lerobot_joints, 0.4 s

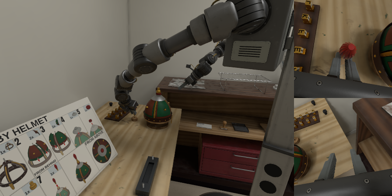R joints 63 43 -106 122 -18 -69 -68, 495 -186 186, 69 13 -72, 18 -98 -1, 34. L joints 66 15 -117 38 -21 35 -127, 645 152 59, 11 -59 -80, -98 -18 0, 12. Torso joints 914. Base. Camera -80 914 524, 59 -74 -33, -78 -63 1
{"right_j1.pos": 62.7, "right_j2.pos": 42.9, "right_j3.pos": -105.6, "right_j4.pos": 122.5, "right_j5.pos": -18.2, "right_j6.pos": -68.7, "right_j7.pos": -67.6, "right_grip.pos": 31, "left_j1.pos": 65.8, "left_j2.pos": 15.4, "left_j3.pos": -117.1, "left_j4.pos": 38.1, "left_j5.pos": -21.5, "left_j6.pos": 34.5, "left_j7.pos": -126.8, "left_grip.pos": 11, "t1.pos": 914.3, "forward.pos": 0.0, "left.pos": 0.0, "turn_left.pos": 0.0}

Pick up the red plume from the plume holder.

{"right_j1.pos": 62.7, "right_j2.pos": 42.8, "right_j3.pos": -105.5, "right_j4.pos": 122.4, "right_j5.pos": -18.4, "right_j6.pos": -68.7, "right_j7.pos": -67.5, "right_grip.pos": 31, "left_j1.pos": 69.0, "left_j2.pos": 18.6, "left_j3.pos": -116.1, "left_j4.pos": 45.7, "left_j5.pos": -23.3, "left_j6.pos": 31.4, "left_j7.pos": -126.0, "left_grip.pos": 0, "t1.pos": 914.2, "forward.pos": -0.2, "left.pos": 0.0, "turn_left.pos": 0.0}
